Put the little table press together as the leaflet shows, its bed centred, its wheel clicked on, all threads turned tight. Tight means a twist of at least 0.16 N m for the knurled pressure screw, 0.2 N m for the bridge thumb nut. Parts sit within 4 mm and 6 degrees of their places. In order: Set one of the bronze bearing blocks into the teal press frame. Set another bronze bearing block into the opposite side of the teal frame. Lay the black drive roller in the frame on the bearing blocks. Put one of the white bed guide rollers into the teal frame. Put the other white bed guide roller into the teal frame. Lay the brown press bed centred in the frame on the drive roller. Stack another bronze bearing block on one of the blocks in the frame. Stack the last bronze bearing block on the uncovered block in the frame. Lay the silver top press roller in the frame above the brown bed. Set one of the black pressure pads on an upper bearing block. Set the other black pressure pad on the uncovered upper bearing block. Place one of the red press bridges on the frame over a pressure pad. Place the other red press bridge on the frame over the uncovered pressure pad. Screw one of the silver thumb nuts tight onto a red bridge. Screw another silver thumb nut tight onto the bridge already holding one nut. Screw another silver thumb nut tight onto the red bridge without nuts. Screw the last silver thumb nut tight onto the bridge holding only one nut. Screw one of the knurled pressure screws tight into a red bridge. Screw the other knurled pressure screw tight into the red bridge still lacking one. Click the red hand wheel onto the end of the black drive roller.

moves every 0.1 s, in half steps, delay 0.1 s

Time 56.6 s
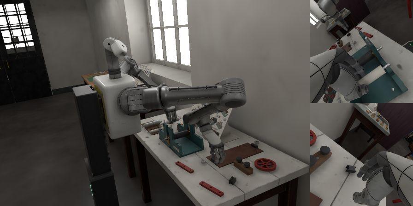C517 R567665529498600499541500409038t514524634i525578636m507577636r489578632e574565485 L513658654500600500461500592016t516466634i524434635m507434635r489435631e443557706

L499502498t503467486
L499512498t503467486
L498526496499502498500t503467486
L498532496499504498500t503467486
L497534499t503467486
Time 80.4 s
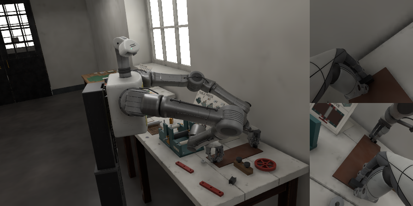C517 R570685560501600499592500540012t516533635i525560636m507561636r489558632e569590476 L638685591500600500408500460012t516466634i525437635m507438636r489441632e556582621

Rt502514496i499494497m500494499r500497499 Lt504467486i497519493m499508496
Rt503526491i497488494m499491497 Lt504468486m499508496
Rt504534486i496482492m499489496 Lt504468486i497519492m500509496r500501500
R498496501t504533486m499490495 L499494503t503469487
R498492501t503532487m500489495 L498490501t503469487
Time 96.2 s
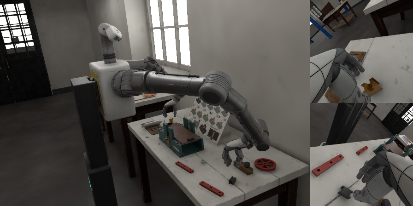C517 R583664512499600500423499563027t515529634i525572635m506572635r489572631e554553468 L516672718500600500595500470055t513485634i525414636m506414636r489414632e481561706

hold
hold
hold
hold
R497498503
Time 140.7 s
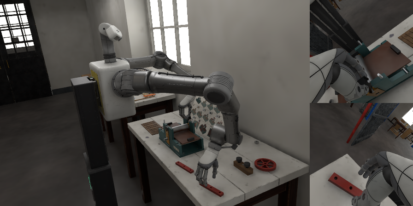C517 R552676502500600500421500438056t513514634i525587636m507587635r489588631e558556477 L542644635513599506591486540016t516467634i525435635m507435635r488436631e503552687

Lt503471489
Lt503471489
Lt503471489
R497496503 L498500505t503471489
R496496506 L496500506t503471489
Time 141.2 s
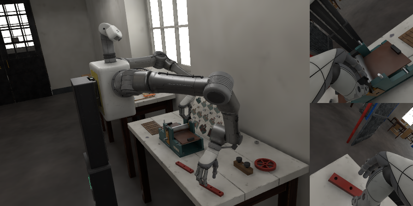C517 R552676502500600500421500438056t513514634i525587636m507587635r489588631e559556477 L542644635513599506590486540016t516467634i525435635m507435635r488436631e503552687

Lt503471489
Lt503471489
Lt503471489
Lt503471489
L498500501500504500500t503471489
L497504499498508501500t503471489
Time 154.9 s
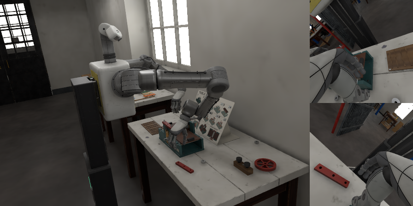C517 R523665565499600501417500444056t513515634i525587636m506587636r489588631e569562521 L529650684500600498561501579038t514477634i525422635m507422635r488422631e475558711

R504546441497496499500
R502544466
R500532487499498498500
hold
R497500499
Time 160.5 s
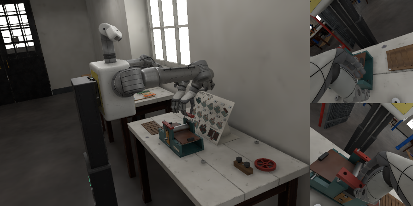C517 R544639632499600501408500460018t516532634i524567635m506567635r489565631e556557568 L529650684501600498561501579038t514477634i525422635m507422635r488422631e475558711

R498504492512494512500t501527490
R499506494507496506500t501527490
R498506496t501527490
R497504499t500527490
R497504499t500527490
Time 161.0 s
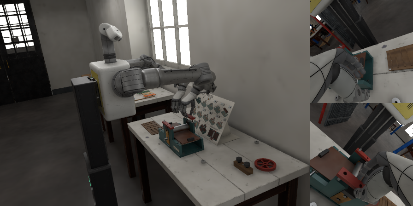C517 R544641632494600507410498457018t516532634i524567635m506567635r489565631e557560566 L529650684501600498561501579038t514477634i525422635m507422635r488422631e475558711

R498506496t500527490
R499506494t500527490
Rt500527490
Rt500527490i499486495
Rt500527490
Rt500527490
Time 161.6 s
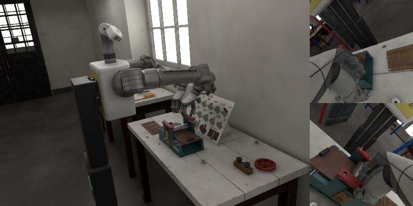C517 R544643632494600507410498457018t516532634i525567635m506567635r489565631e557561566 L529650684500600498561501579038t514477634i525422635m507422635r488422631e475558711

R498500496t500527490
R498506496t500527490
R498512496t500527490
R498514496t500527490
R497512497t500527490
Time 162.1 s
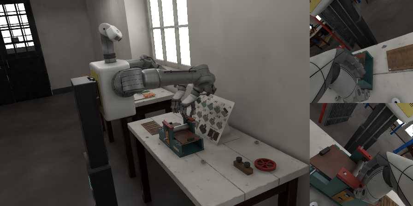C517 R544645632494600507410497457018t516532634i525567635m506567635r489565631e557563567 L529650684501600498561501579038t514477634i525422635m507422635r488422631e475558711

R497510497t500527490
R498506496t500527490
R498500496t500527490
Rt500527490
Rt499527490r500498500
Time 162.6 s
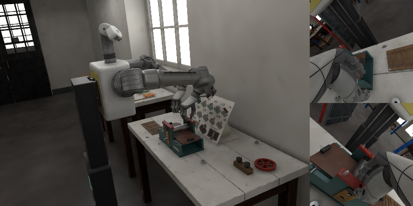C517 R544647632494600507410498457018t516532634i525567635m506567635r489565631e556565567 L529650684500600498561501579038t514477634i525422635m507422635r488422631e475558711

Rt499527490
R498500496t499514496i499493498m500495498r500499500 Lt499504500i500496500m500496500r500496500
Rt500501500i500499500m500499500r500500499 Lt499507500i500493500m500493500r500492500
Rt500499500i500501500m500501500 Lt498509500i500490500m500490500r500490500
Rr500501500
Rt500500499i500501500m500501500r500502500
Ri500501500m500502500
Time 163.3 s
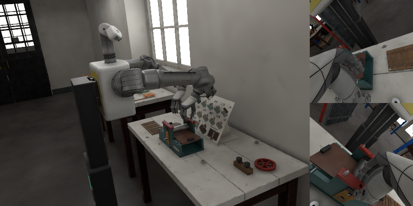C517 R544648632494600507410498457022t515529634i525568635m506568636r489566631e556565567 L529650684500600498561501579058t513486634i525412635m507412635r488411632e475558711

R498488496t499496500i500505500m500505500r500506500
R498468496t499492500i500509500m500509500r500511500
R507460477501490502500t499492500i500509500m500509500r500511501 L509496491500498500500
R525470440501472502500t499496500 L527496481500494500500
R543490412500458500500 L554504464503488501500
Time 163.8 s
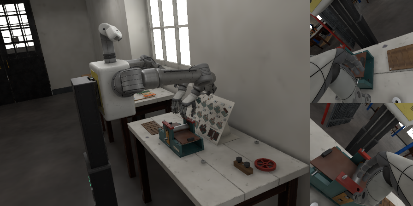C517 R547641627493600507415497448040t514522634i525578635m506578636r489578632e559559563 L532650683500600498560501580058t513486634i525412635m507411635r488411631e477559710

R552510399498450501500t500501500r500501500e515480471 L580518445503482501500
R554522393498446501500 L591530429502476499500
R553528396499446498500 L588538419501474497500
R550532398499446498500 L580542410501472497500
R550534398497444499500 L569544402502470499500
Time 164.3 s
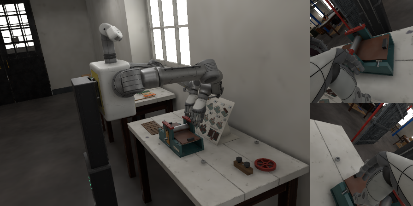C517 R561647599491600503449498414040t514523634i525579635m506579636r489579632e564554551 L555658664500600499541501591058t513486634i525412635m507411635r488411631e493571695

R552536399498444501500 L554544393501470497500
R554536398498446501500 L540546387501472497500
R552536399497446499500 L526544391501474497500e527536450
R550536399499444498500 L512540397499478498500e520528458
R547532407499448498500 L501534416499482498500e513526467
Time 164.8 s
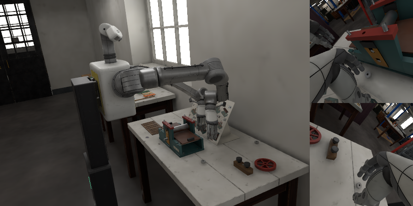C517 R577659569490599498504498400040t514523634i525579635m506579636r489579632e568551538 L565672633499600500516500599058t513486634i525411635m507411635r488411631e501580681

R541528417499454498500 L496528438499488498500e506526475
R531524435499464498500 L494520463499494498500
R522522452499474498500 L493508485
R513516472497484499500
R503506488497492499500
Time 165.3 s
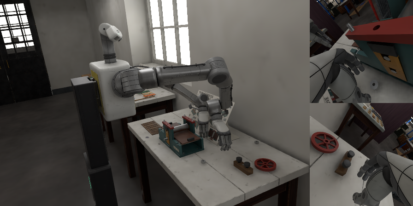C517 R584664556491600495529498404040t514523634i525579635m506579636r489579632e569550530 L565675627500600500511500599058t513486634i525411635m507411635r488411631e502583678

hold
hold
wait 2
R498498501
R497498503 L496498502
R497498503
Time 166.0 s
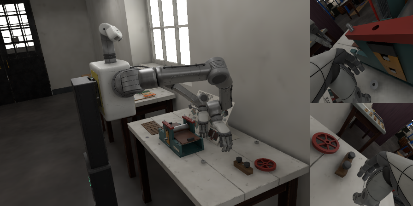C517 R584665556492600494530497405040t514523634i525579635m506579636r489579632e569550530 L565675627500600500512500599058t513486634i525411635m507411635r488411631e502583679

hold
hold
L489510501t500497500i499502500m500502500r500502500
L483524501502498499500t501494500i499505500m500505500r500505500
L483532501t501491500i500509500m500509500r500509500
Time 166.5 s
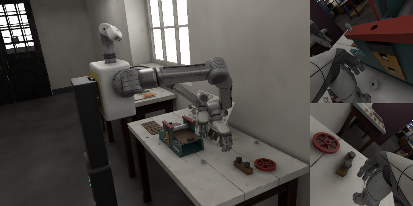C517 R584665556492600494530497405040t514523634i525579635m506579636r489579632e569550530 L564677627500600500511500599056t513485634i525412635m507412635r488412632e501585679

L487532501t502489501i500510500m500511500r500510500
L492530502t502490501i500511500m500511500r500511500
L496526500t501491500i500511500m500511500r500511500
L496516500t502491500i500511500m500511500r500511500
Lt501496500i500505500m500506500r500506500
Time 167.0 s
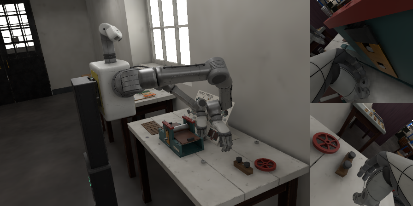C517 R584665556492600494530497405040t514523634i525579635m506579636r489579632e569550530 L562686627500600500511500599026t515471634i525428636m507429636r488428632e500590677

Lt500499500i500505500m500501500r500505500
Lt500494498i500503499m500502499r500504500
Lt501486496i499507498m499504498
Lt501486496m499505498
Lt501486496i499508497m500507497r500501500
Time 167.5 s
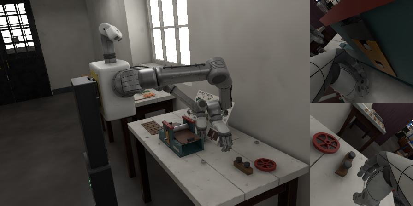C517 R584665556492600494530497405040t514523634i525579635m506579636r489579632e569550530 L562686627500600500511500599019t516467634i525433635m506431636r488436632e500590677

Lt501487497m500507498r500503500
L498494501t501487497i499508498
L502476504t501487496i499507498
L504454509t501486496
L507428525t501487496
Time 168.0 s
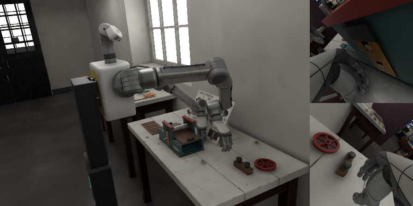C517 R584665556492600494530497405040t514523634i525579635m506579636r489579632e569550530 L563681628500600500511500599018t516467634i525434635m506432636r489439632e500587679

L509408542t501487496
L498392547t501486496m500507497
L481386544t501484495i499508497m500508497
L462388537t501482495i498509497
L449394533t501481494i498510497
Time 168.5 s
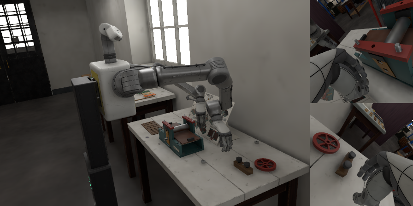C517 R584665556492599494530497405040t514523634i525579635m506579636r489579632e569550530 L561656639501600501511499599018t516467634i525434635m506432636r489439632e495566694

L435406526t501481494
L426420521t501481494
L424442517t501481494
L428466511t501481494m500509496
L450500506t501482494
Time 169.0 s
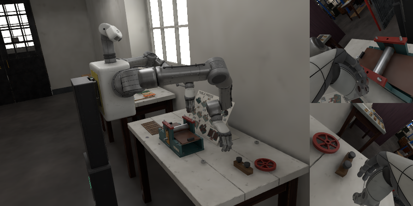C517 R584665556492600494530497405040t514523634i525579635m506579636r489579632e569550530 L543635645501600501511499599018t516467634i525434635m507432636r489439632e480550708

L475524503t501482494
L491524500t500484495i499508497m500508497
Lt500487497i499506498m500507498
Lt500487496
Lt500487496m499507497
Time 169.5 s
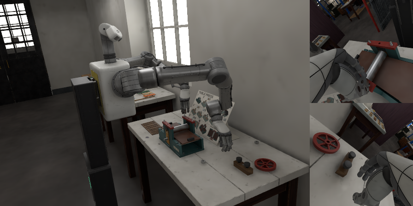C517 R584665556492599494530497405040t514523634i525579635m506579636r489579632e569550530 L539639646500600500511500599018t516467634i525434635m507432636r489439632e478552709

Lt500487496
Lt500487496
L497500499497500499500t500487496
L495504498496500495500t500487496
L495506498496500495500t499487496
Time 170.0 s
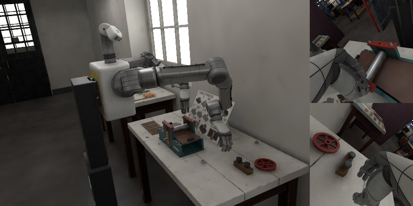C517 R584665556492600494530497405040t514523634i525579635m506579636r489579632e569550530 L539639646501600499511501599018t516467634i525434635m506432636r489439632e477553710

L496508500t499487496
L497510499t499487496
L498510496t499487496
L499508498t499486496i499507498
L499510498t499483495i499507498
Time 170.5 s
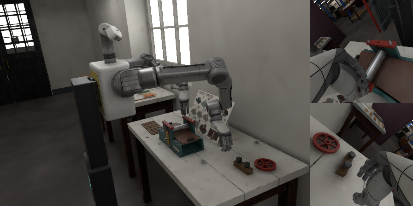C517 R584664556492600494530497405040t514523634i525579635m506579636r489579632e569550530 L538641646503600497511502599018t516468634i524435635m506433635r489439632e477555710

L499510498500510500500t500481495i499508498m500507498
L500508500500526500500t500480494i499508497
L500502500500548500500t499481494i499509497
L497498499502572499500t498488497i499506498m500507497e565506454
L499496498502582499500t498486496i499507498m500508497
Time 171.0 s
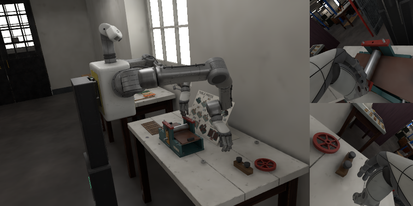C517 R584665556492599494530497405040t514523634i525579635m506579636r489579632e569550530 L538643646502600496537503593017t516466634i525434635m506431636r489439632e484557705

L499496498500580500500t499484495i499508497m500509496
L499496498501560502500t499481494i499509497
L497496497503528501500t499481494
Lt499481494
Lt499481494
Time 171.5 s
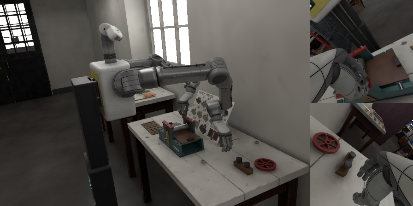C517 R584665556492600494530497405040t514523634i525579635m506579636r489579632e569550530 L539643646500600496578502562017t516467634i525435635m506432636r489439632e494557697

Lt499481494
Lt499490498i499504499m500504499
L497496497500500500500t500499500i500499500m500500501
L491496518502500499500t500501500m500499500r500499500
L480496551506500499500i500499500
L471496547507498501500t500501500i500499500m500500499r500498500
